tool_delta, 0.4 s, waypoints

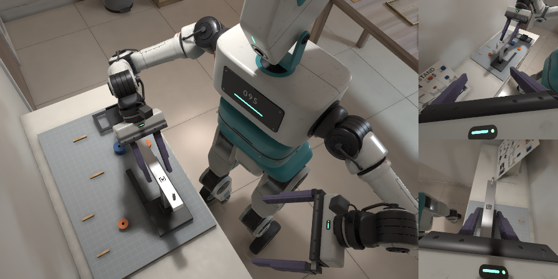R -92 846 431, 32 78 -53, -86 0 -51, 51. L 163 716 233, -71 67 20, 23 -5 97, 128. Base. Camera 1095, 5 84 54, 100 -6 0

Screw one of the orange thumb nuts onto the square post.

R502504461500501500503 L500500500 B500500500
